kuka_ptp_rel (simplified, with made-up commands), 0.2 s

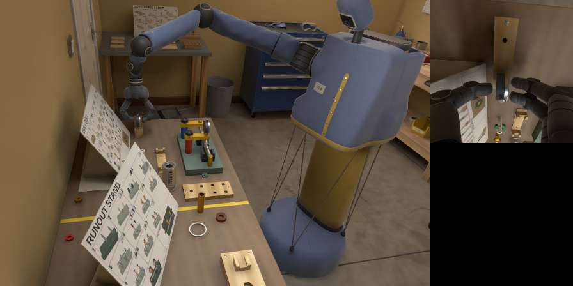R joints 114 51 -126 79 -67 25 -39, 872 -507 78, 7 19 -98, -93 36 1, 31, tips 0 -27 158, 15 26 160, -15 26 160. Torso joints 597. Base. Camera 1402 783 845, -52 -67 -53, -82 57 8

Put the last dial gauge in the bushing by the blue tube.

PTP_REL {A1 -0.18, A2 -0.04, A3 0.01, A4 -0.10, A5 0.14, A6 -0.05, A7 -0.01}
GRIP(31.6)
